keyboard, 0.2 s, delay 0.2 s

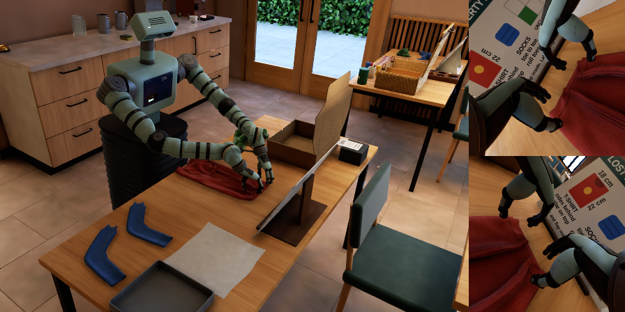R 96 927 1315, 0 100 0, 98 0 -21, 43, tips 13 11 104, 18 67 106, 3 67 105. L 154 928 1399, 0 100 0, -56 0 83, 43, tips 12 -12 104, 18 -67 106, 4 -67 106. Base. Camera 968, 1 50 87, 100 -2 0

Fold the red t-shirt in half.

R> f9 L> f9
